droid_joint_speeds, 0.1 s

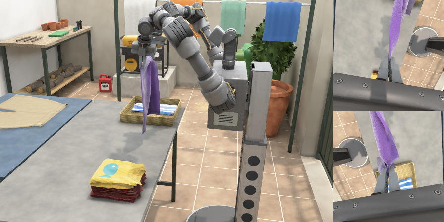R joints 149 18 -110 93 -73 51 80, 474 -114 470, 14 17 -98, 99 -3 14, 6. L joints 150 17 -111 93 -72 51 80, 475 112 472, 13 -17 -98, -99 -2 -13, 4. Torso joints 687. Base. Camera 62 1799 923, 16 -92 -37, -98 -17 1

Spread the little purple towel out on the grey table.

[-0.08, -0.05, 0.04, 0.14, -0.02, -0.08, 0.14, 0.96, -0.02, 0.00, 0.03, 0.04, -0.02, 0.03, 0.05, 1.00, 0.000, 0.000, 0.000, 0.00]
